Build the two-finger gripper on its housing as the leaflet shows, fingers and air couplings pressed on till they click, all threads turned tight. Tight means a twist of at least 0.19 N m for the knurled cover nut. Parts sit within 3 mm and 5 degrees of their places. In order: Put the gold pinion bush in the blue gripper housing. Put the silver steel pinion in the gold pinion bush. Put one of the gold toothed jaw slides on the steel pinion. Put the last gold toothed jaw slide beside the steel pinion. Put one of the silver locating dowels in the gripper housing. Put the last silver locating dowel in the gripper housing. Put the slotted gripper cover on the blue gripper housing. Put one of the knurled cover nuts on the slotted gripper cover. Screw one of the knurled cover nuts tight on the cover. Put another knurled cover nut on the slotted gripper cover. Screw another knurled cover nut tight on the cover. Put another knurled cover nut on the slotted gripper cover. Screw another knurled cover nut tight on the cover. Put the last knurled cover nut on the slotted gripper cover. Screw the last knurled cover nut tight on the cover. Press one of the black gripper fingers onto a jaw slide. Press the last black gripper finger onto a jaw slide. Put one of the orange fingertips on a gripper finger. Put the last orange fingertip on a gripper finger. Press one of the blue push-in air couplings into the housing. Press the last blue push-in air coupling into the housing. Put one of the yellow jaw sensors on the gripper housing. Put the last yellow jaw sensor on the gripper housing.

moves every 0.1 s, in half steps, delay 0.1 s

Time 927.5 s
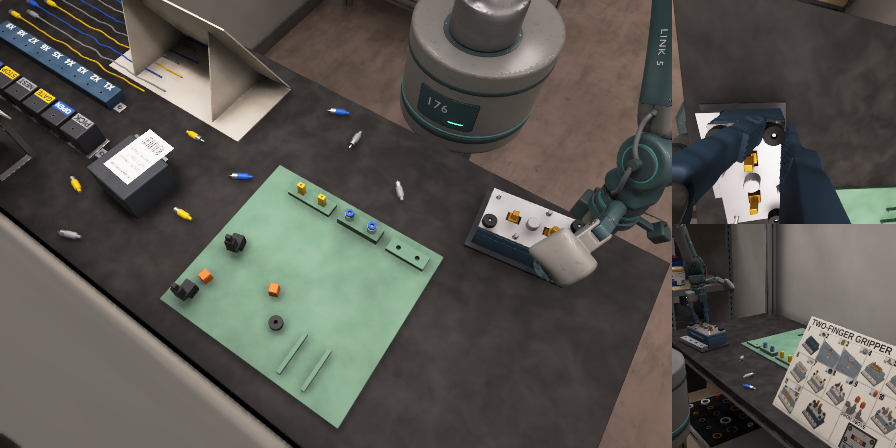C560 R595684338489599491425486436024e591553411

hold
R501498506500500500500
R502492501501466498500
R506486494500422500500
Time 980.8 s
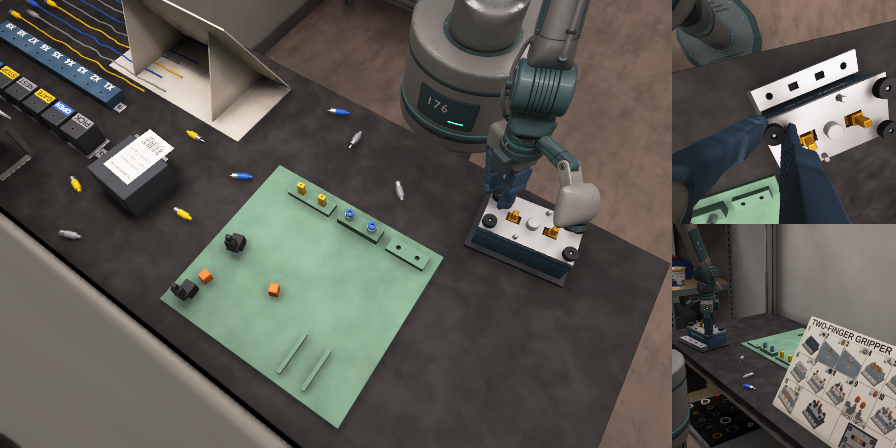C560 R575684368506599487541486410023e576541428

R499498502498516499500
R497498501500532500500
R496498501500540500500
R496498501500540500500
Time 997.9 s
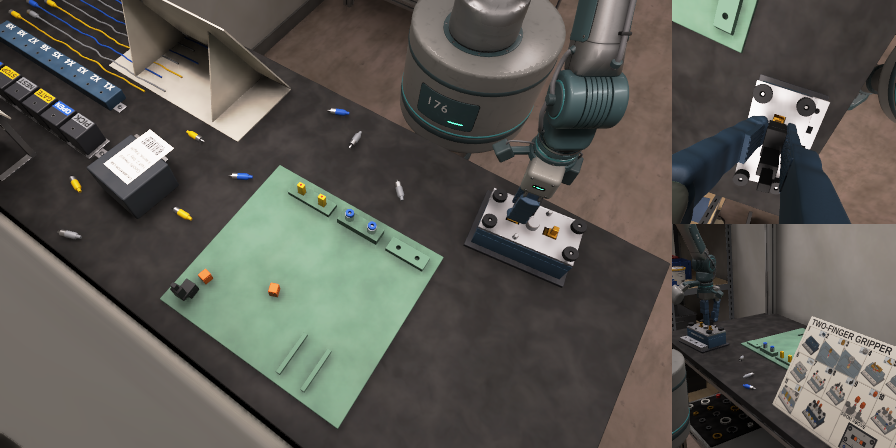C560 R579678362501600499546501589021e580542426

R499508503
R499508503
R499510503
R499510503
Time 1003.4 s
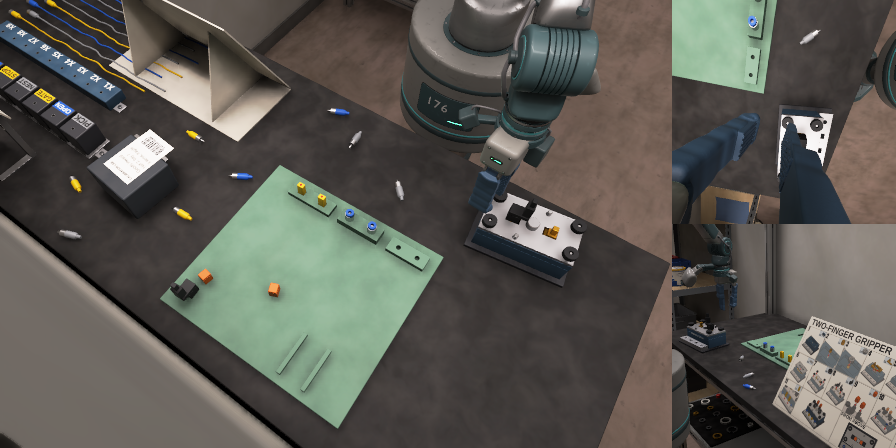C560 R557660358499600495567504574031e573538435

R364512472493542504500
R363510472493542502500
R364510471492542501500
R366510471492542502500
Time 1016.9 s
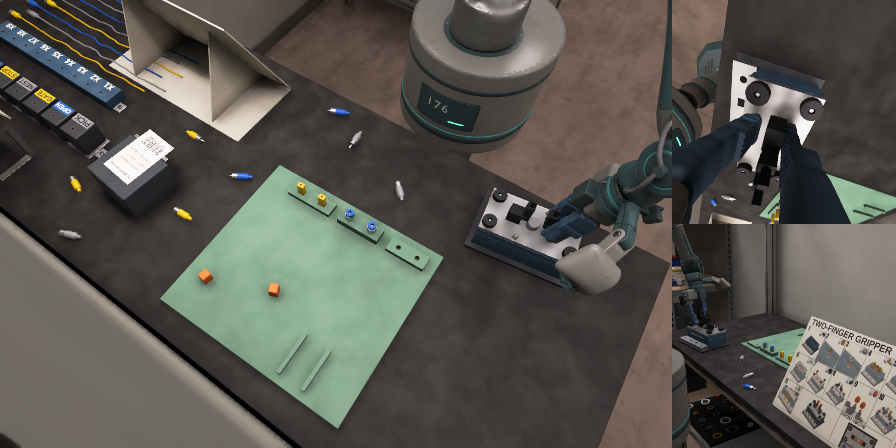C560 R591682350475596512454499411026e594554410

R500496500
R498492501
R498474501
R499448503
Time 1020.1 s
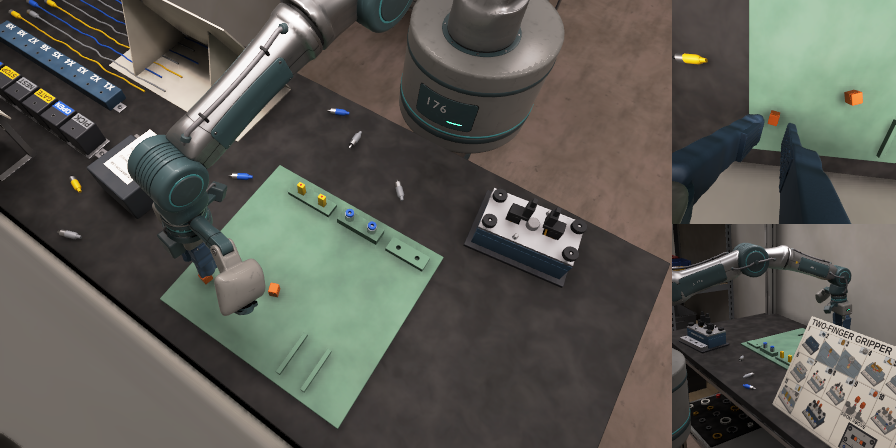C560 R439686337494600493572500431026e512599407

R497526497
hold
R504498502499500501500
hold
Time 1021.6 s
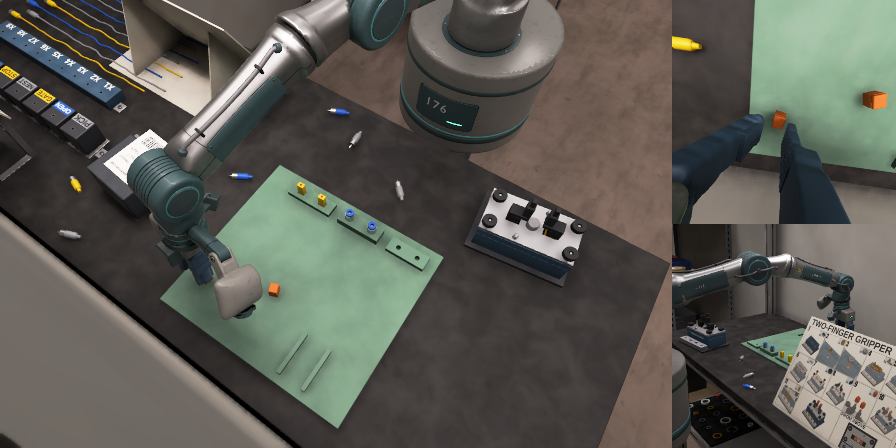C560 R438691337493599493573500432026e510606406

R506520503
R504524501
R503522503
R501514504
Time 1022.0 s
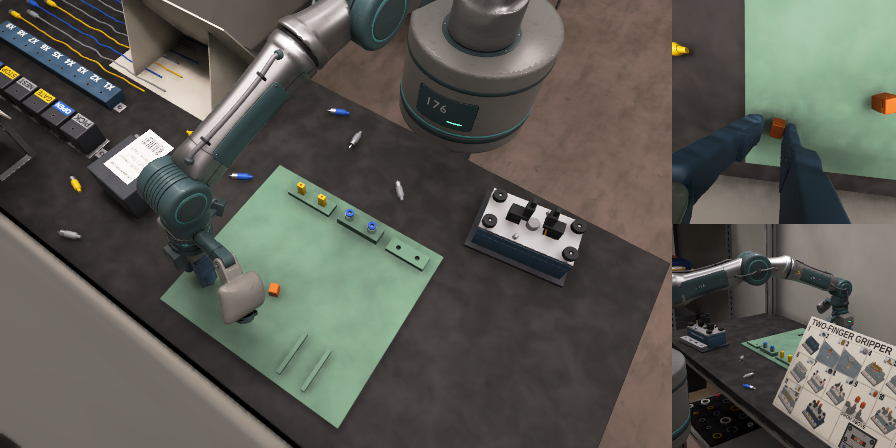C560 R438696337492599493572501430026e510606406

R500508506
hold
R503500503
hold
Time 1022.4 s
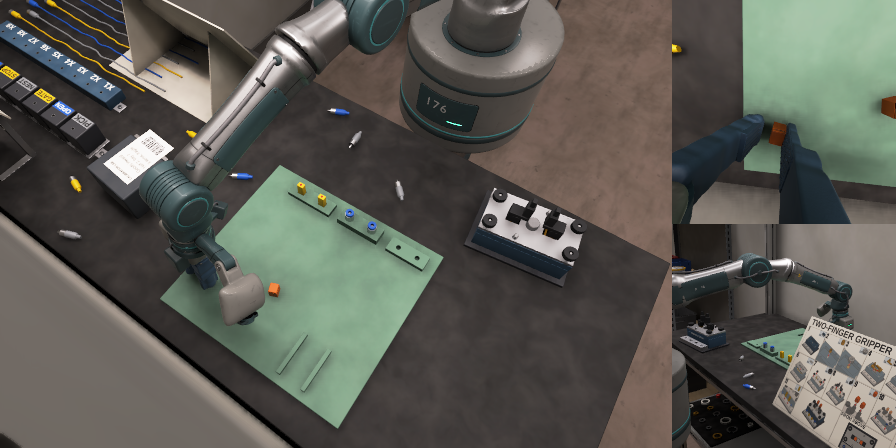C560 R438699338492599492572501430026e509608406

R504498501500500500482
hold
hold
hold
hold
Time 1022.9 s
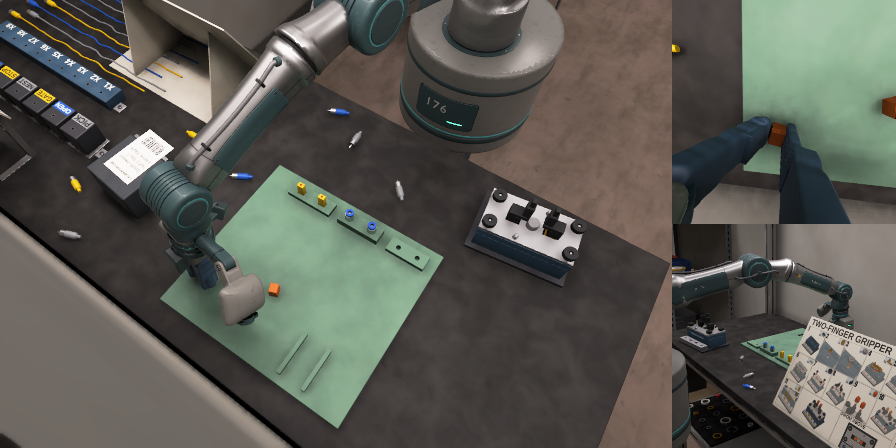C560 R438699338492599492572500430015e509608406

hold
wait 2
R504478501
R507458502
R528440506500498500500
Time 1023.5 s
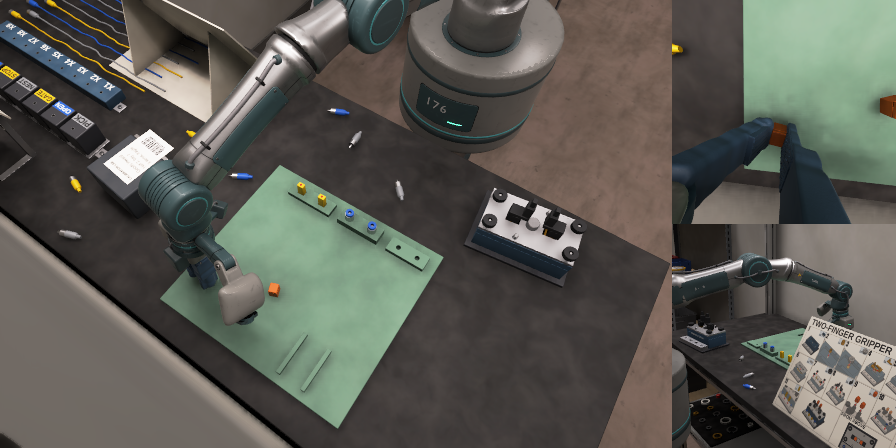C560 R438697338492599492572500430015e510607406

R556438509500496500500
R590440513500494500500
R614450516501494499500
R627460519501492499500
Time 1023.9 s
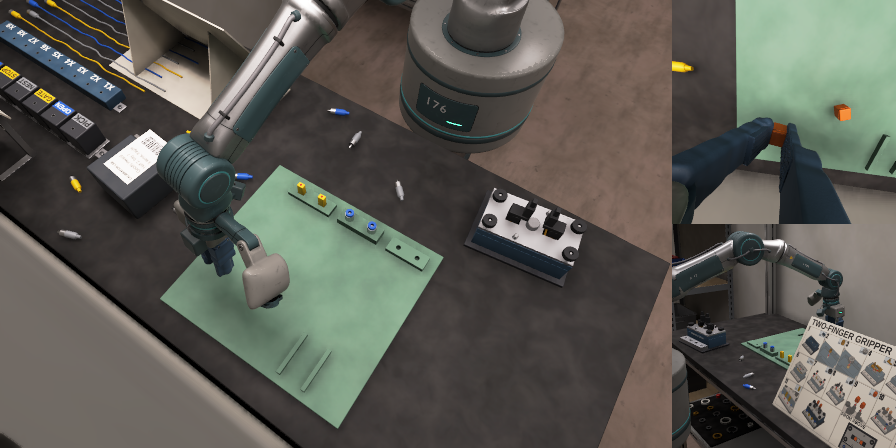C560 R451686339492599492574500433015e516589408

R628466519501492499500
R628468518500492497500
R628468518502494496500
R629466518502494496500
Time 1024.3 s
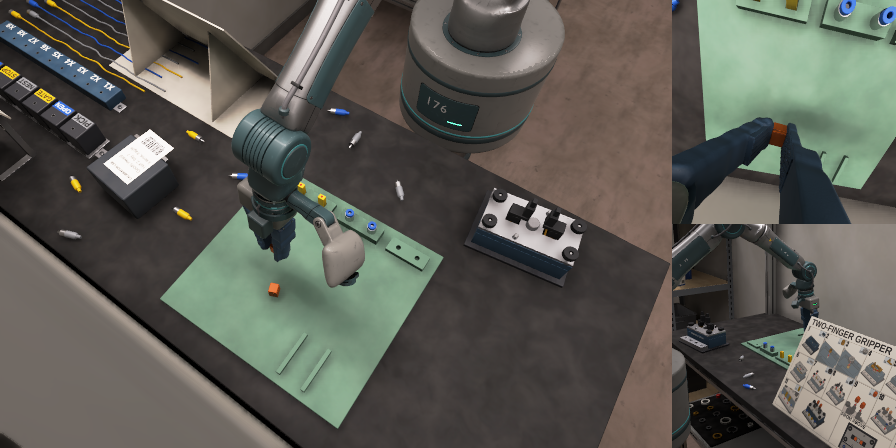C560 R476679343492599491578500437015e530568412

R629466519502492499500
R627468519502492499500
R627468518500492497500
R628468517500494497500
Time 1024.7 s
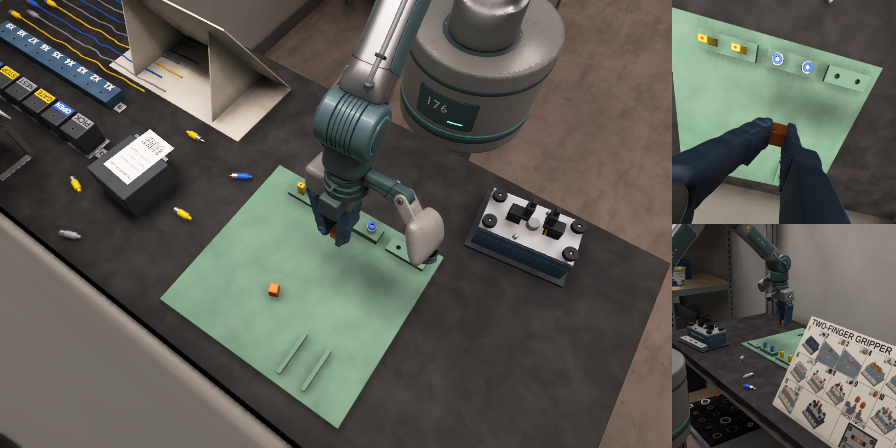C560 R502673346493599491581500441015e545555418

R627468519500494497500
R628468517500492497500
R626468517500492497500
R628468518501492497500
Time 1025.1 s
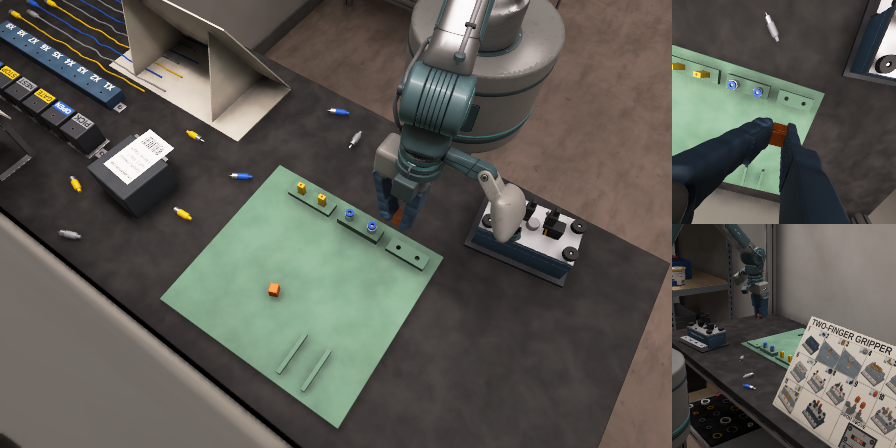C560 R528667349494599490584500445015e559545424

R627468519501492497500
R626468519501492497500
R626468518501494497500
R627470517501494497500
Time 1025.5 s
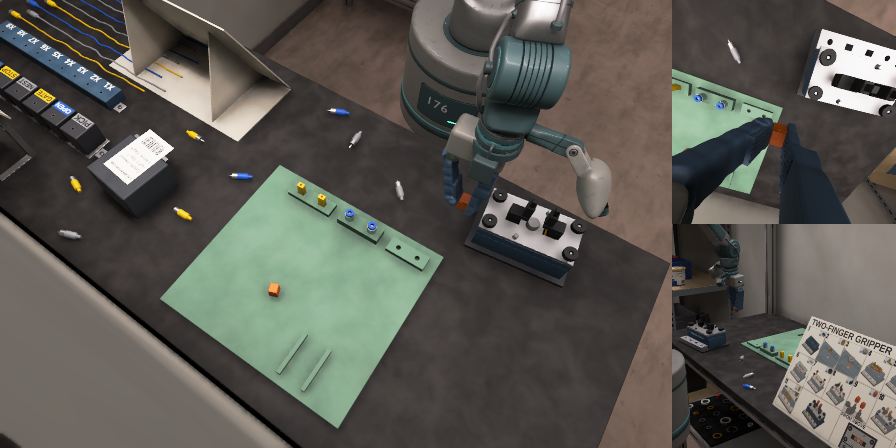C560 R554661353495599490586500450015e571539432

R626472517501492497500
R616488517501492497500
R597506515499494498500
R561526508
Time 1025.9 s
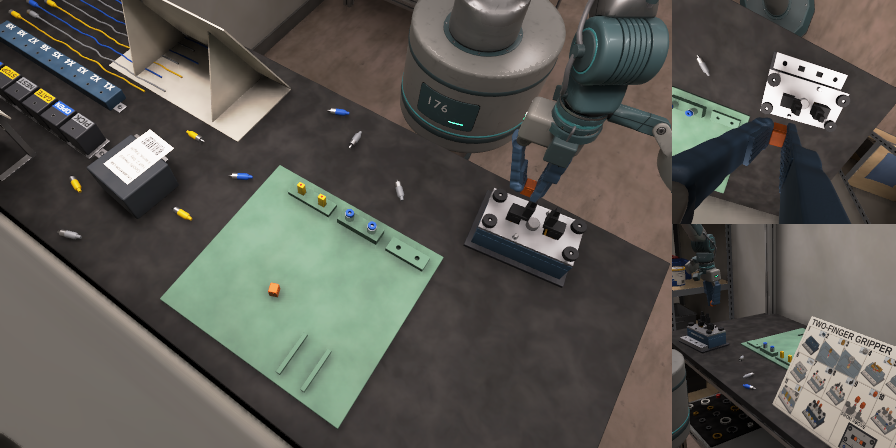C560 R578658356495599490589500454015e580536438

R527536504501498497500
R503528501
R498512501499500498500
hold
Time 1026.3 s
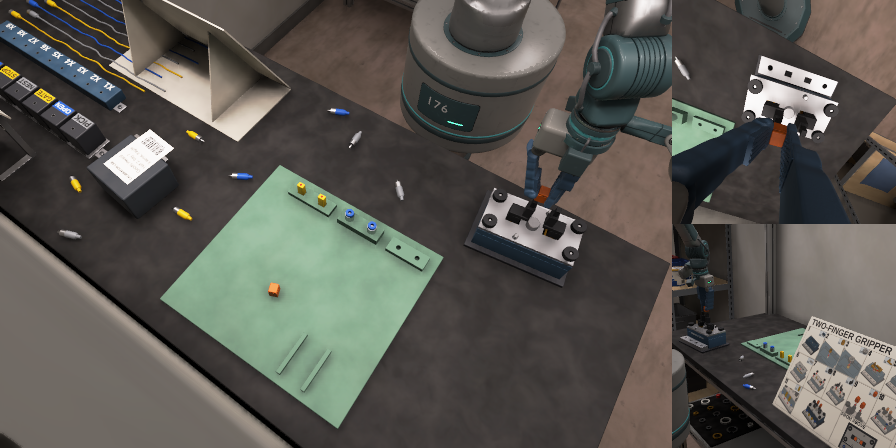C560 R583664356497599490589499455015e583537435

hold
hold
hold
R496498502
R495498503
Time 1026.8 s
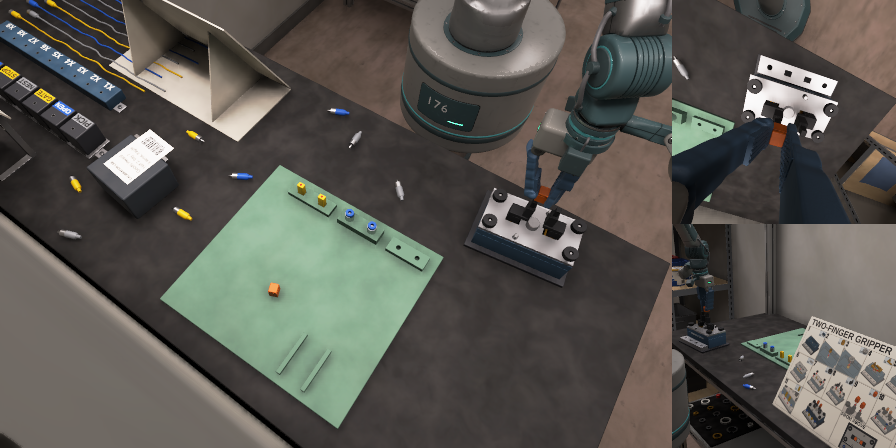C560 R584664356497599490589498455015e583537435

hold
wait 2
R499498503
R497502504498500501500
R497506504
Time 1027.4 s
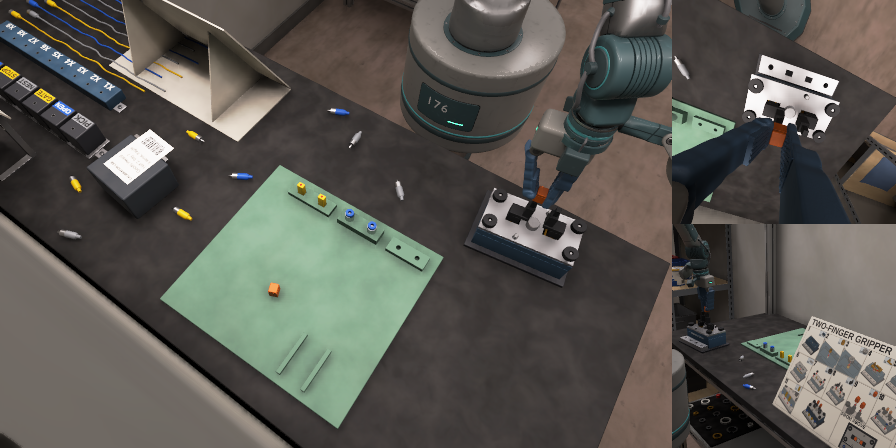C560 R583664356497599490589498455015e582537435

R497508504
R499508503
R499506503
R499506503
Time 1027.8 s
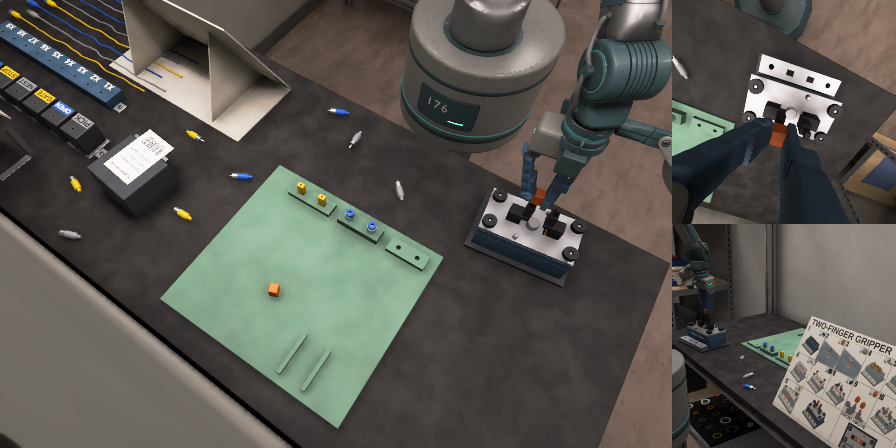C560 R583666357496599489589498455015e582538434

R499508503
R499508503
R499508503
R500506504
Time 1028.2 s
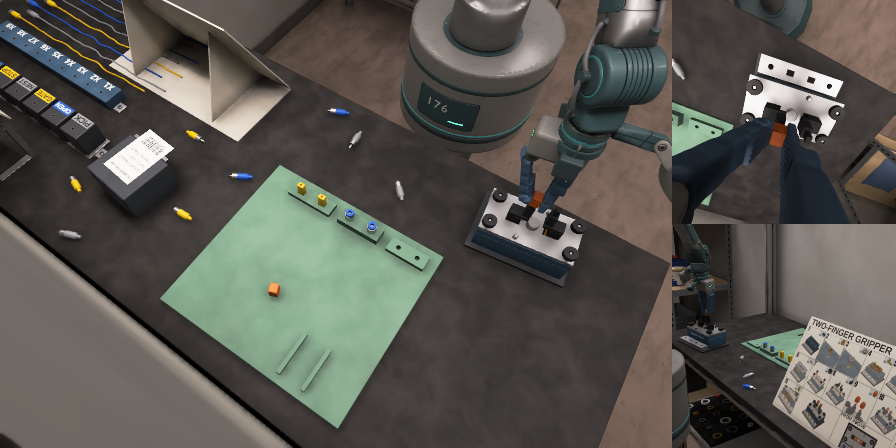C560 R583668357496599489589498455015e582538433

R499508503
R499506503
hold
hold
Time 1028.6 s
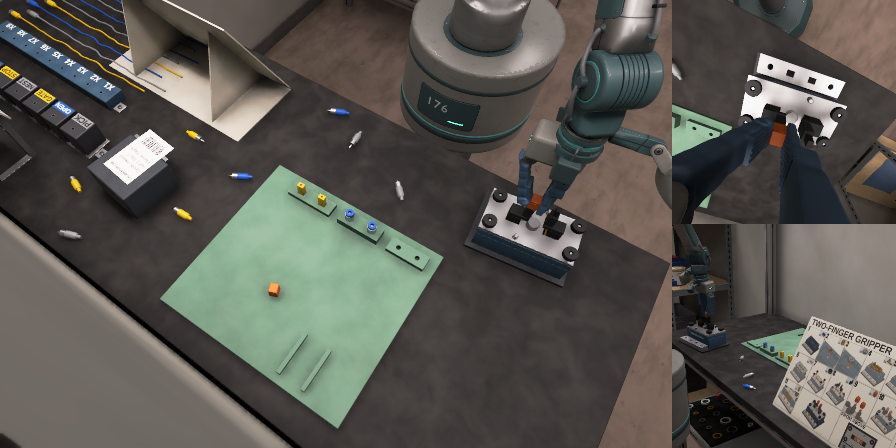C560 R583670357496599489589498455015e583539431

hold
hold
hold
R500498504
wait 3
R499498503500500500510
R499498503500500500505
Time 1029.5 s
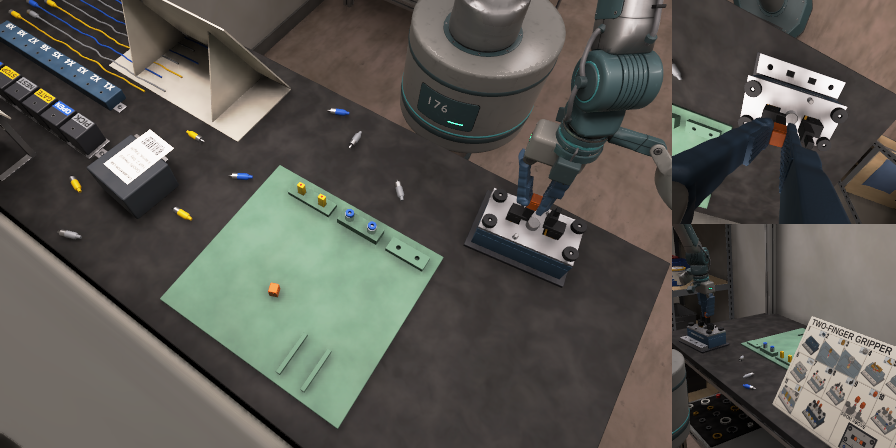C560 R583670357496599489589498455015e583539431

hold
hold
hold
R499496503
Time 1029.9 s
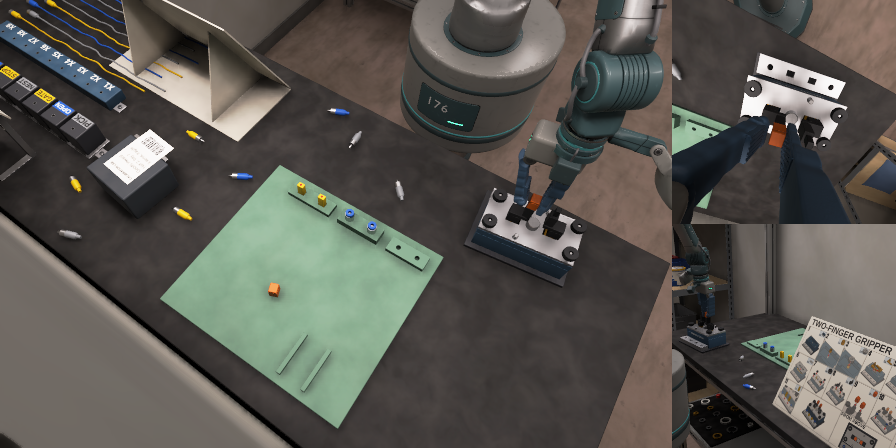C560 R583670357496599489589499455020e583539431

R502488504
R502470504
R494450501500496500500
R471442497501484502500
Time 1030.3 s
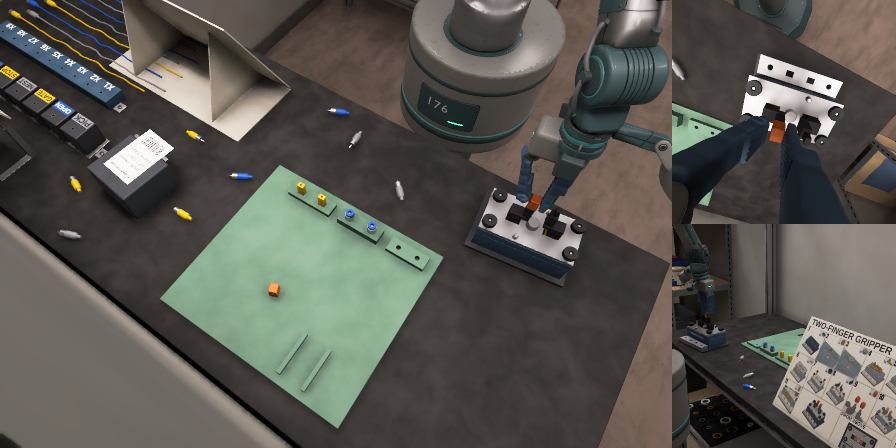C560 R583666357496599489589499455020e583538433

R441450490501470502507
R409478484503456503500
R387504479506450504500
R379522478505446505500
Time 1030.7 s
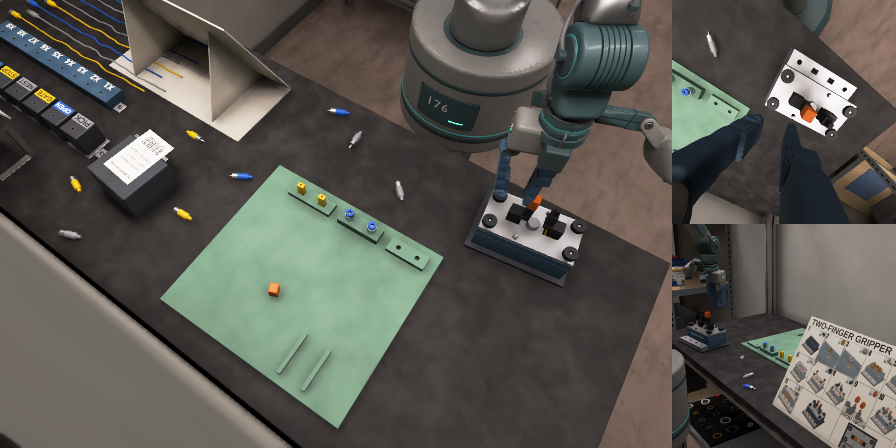C560 R569659354497599490597501477027e578537437

R378526479505446505500
R378526482504446506500
R378526479504446504500
R378528479503446504500
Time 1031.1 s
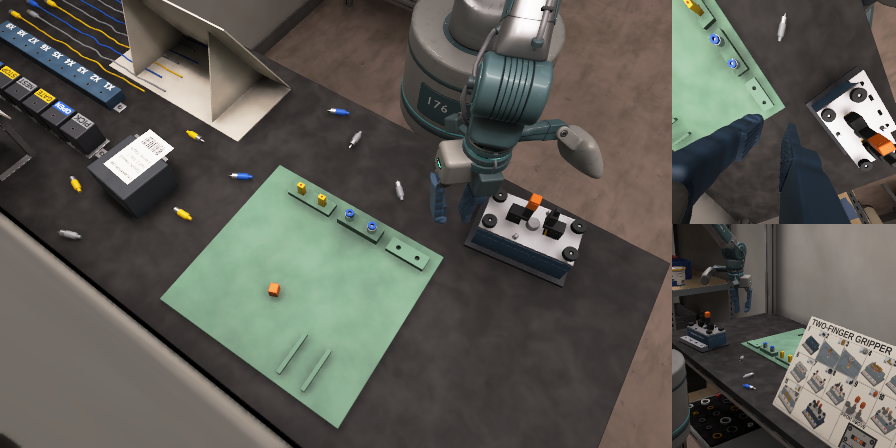C560 R544665350498600493599503516027e568542428

R378528479503446505500
R378528479503446505500
R381526478503446503500
R381528479503448504500
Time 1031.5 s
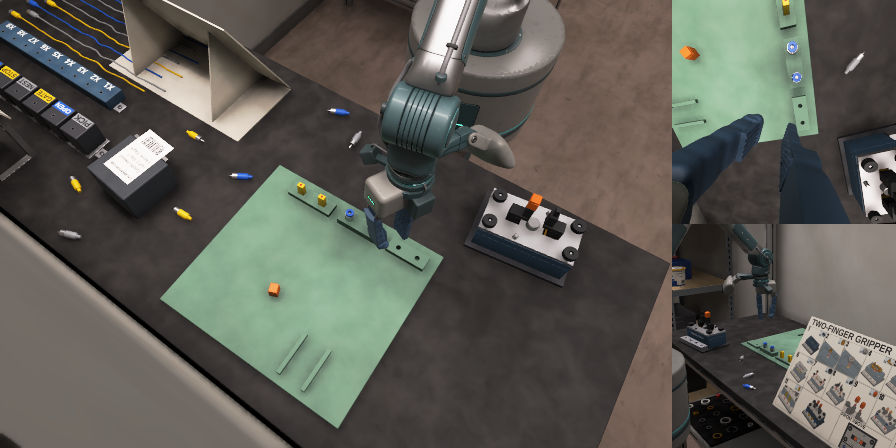C560 R520671345499600495585503552027e555549419

R378528479502448504500
R379528479502446504500
R380528478503446503500
R382530478503446503500
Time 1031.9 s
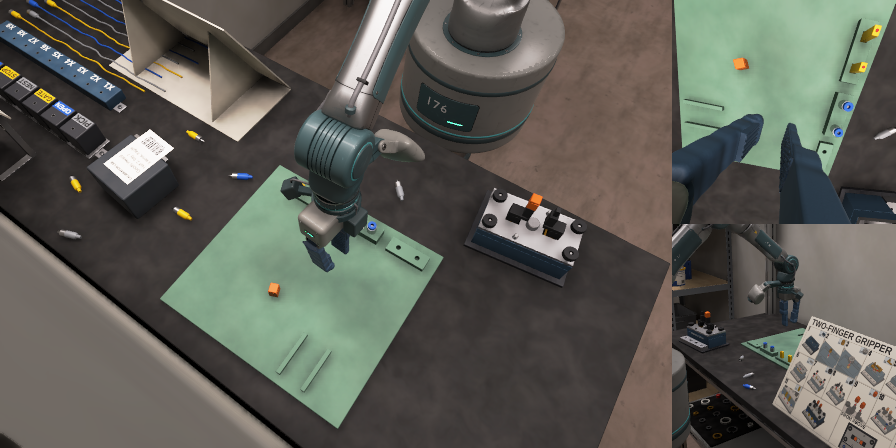C560 R495676341500600497560502580027e541561412

R386534477502448503500
R401540480501452502500
R425546486501460502500
R456550493501472502500
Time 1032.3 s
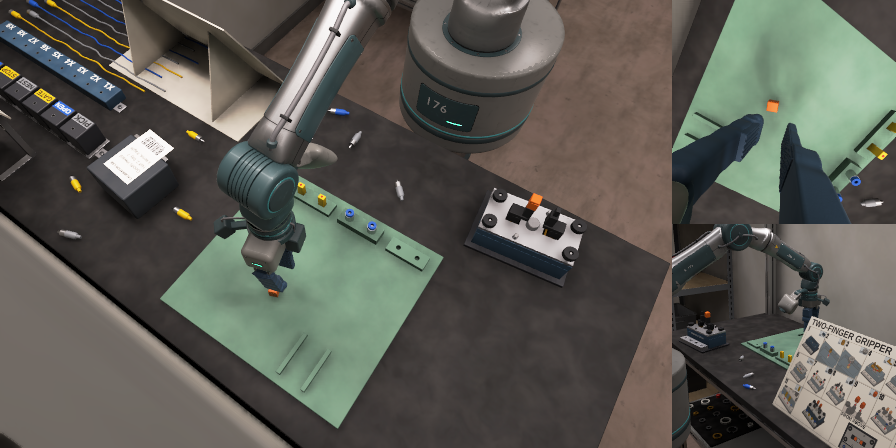C560 R473684337501600500528500596027e528578406

R483542496501484504500
R498524498
R504506499498500502500
hold
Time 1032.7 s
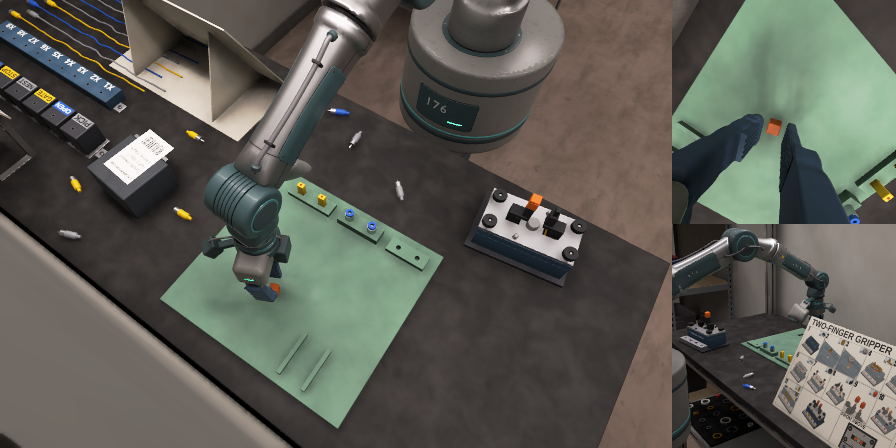C560 R468692336500600501518499598027e523587403

hold
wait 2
R504498501
hold
hold
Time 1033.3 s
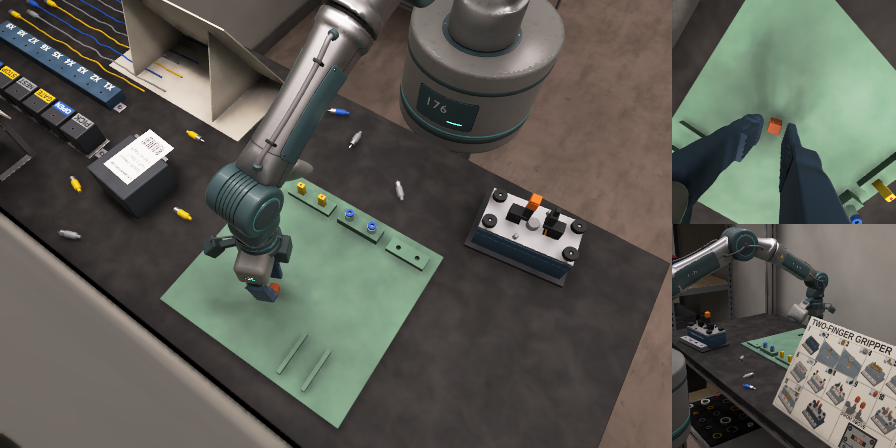C560 R469692336500600500518500598027e523587403

hold
R504504499500502500500
R508510497500504500500
R507518497
R504520499
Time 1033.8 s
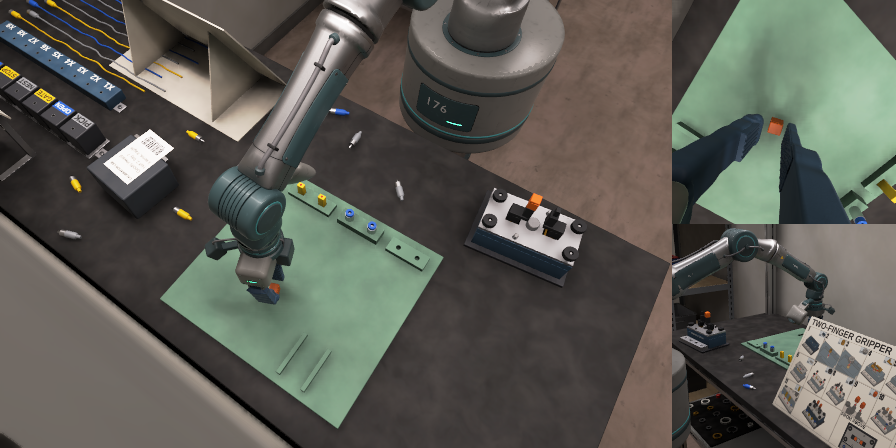C560 R470693335500600500520500598027e523588403

R500524502
R500522502
R502516500
R502508498
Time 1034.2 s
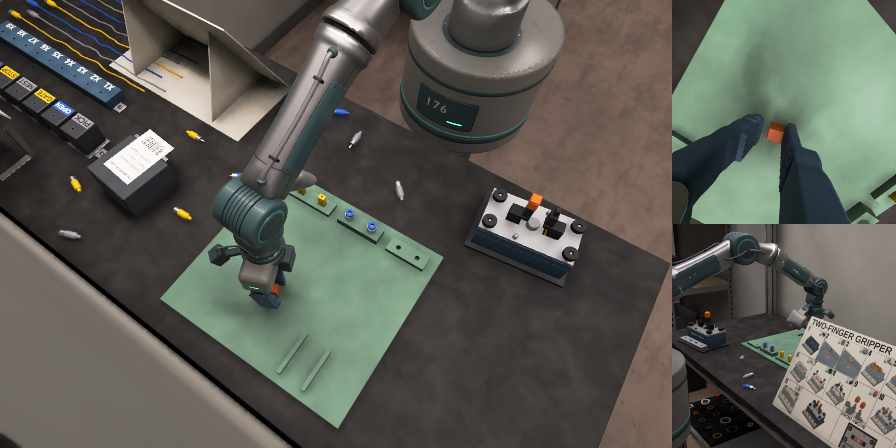C560 R469698335500600500520500598027e523590402

R502502498
hold
R502498502
R502498502500500500482
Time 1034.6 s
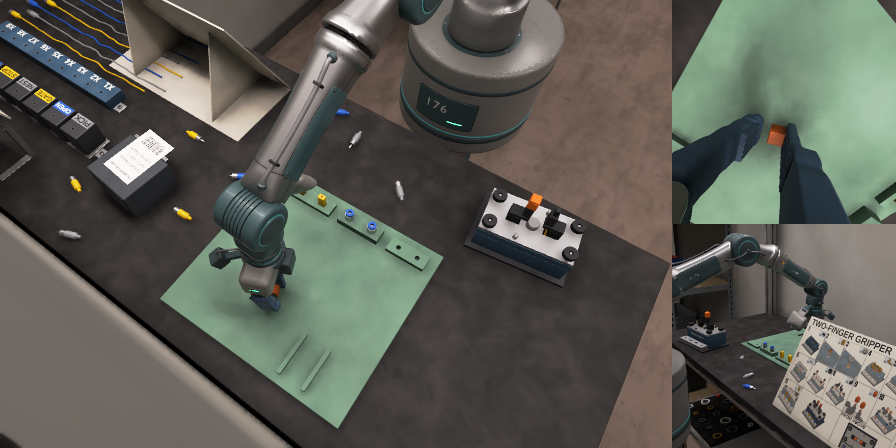C560 R469699334500600500520500598027e523592401

hold
hold
hold
hold
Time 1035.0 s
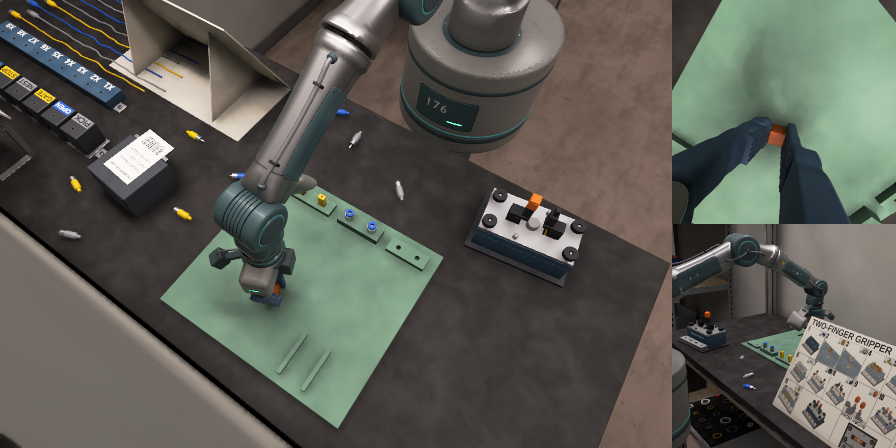C560 R469699334500600500520500598017e523592401

hold
R502478502
R507458503
R528438507500502500500
R558434513500504500500
R591438516500506500500
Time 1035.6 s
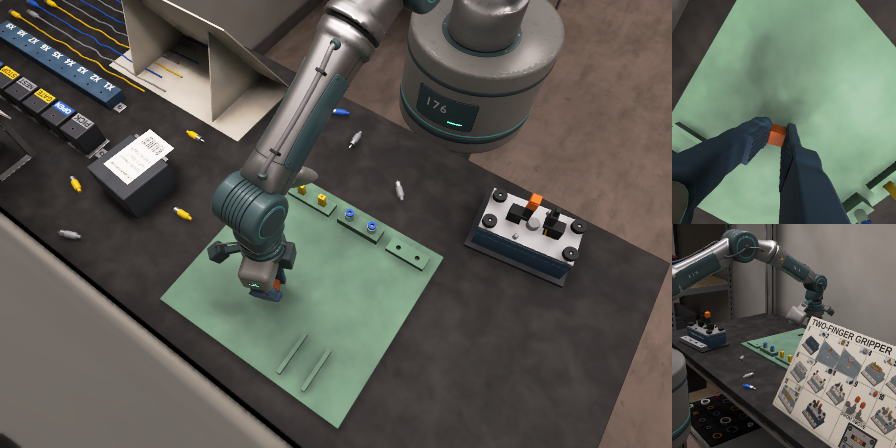C560 R471693335500600500520500598017e524587402

R615448522502508500500
R627456525502508500500
R627458524502508500500
R628460524501508498500
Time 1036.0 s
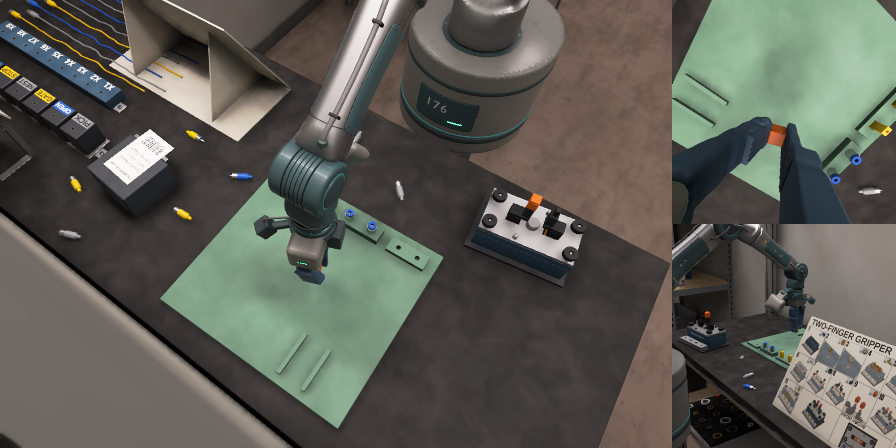C560 R492682338499600499525501597017e537568407

R629462525503508497500
R628462525503508497500
R629462523501508497500
R628462525501508497500
